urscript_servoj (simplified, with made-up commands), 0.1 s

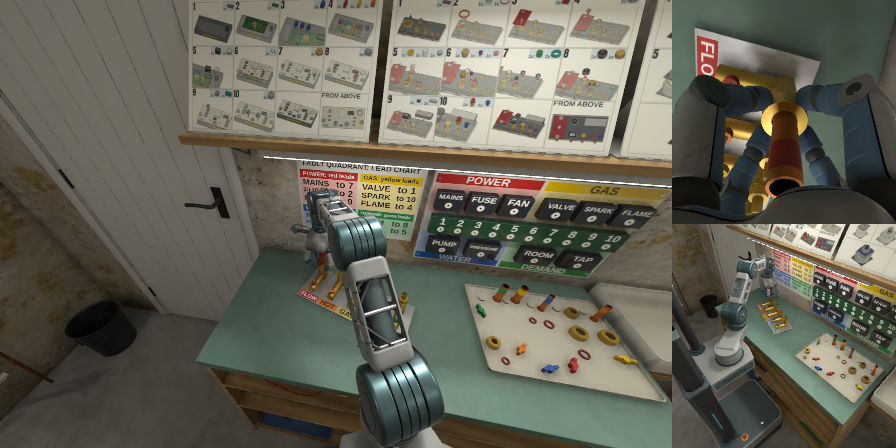R joints -40 11 44 68 -1 68 77, 612 345 89, -1 0 -100, 67 -74 -1, 36, tips 0 -27 157, 28 0 157, 0 28 156, -27 0 157. Torso joints 551. Base. Camera 25 180 736, 78 15 -61, 19 -98 0
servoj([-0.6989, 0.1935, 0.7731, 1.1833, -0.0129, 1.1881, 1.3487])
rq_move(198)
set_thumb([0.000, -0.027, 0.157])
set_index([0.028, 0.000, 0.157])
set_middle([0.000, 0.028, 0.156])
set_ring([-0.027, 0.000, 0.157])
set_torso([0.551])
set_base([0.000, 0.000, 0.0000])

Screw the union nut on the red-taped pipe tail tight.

servoj([-0.7490, 0.2568, 0.7811, 1.1667, -0.0039, 1.1965, 1.8030])
rq_move(221)
set_thumb([0.000, -0.013, 0.150])
set_index([0.006, -0.001, 0.147])
set_middle([0.000, 0.010, 0.148])
set_ring([-0.006, -0.001, 0.147])
set_base([0.000, 0.000, 0.0002])
